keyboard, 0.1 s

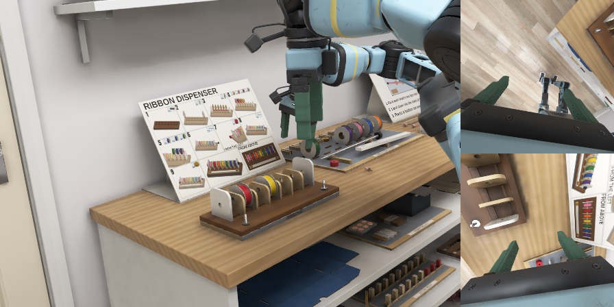R 152 393 1463, -13 98 16, -65 -21 73, 80. L 113 204 853, 0 100 0, 30 0 95, 110. Base. Camera 523, -2 28 96, 100 8 0

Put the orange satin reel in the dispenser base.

R> d14 f1 w19
